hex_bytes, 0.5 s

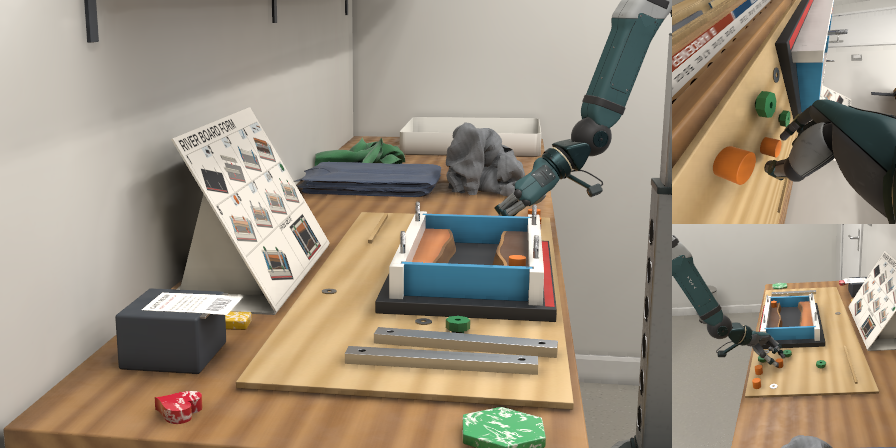R 316 423 1826, -60 71 38, -53 0 -85, 25, tips 15 19 124, 15 75 126, 6 44 74. Base. Camera 462, 0 23 97, 100 1 0

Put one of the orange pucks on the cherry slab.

8167F781D800800800D4B7FE84C8008017B8801800800800800800800
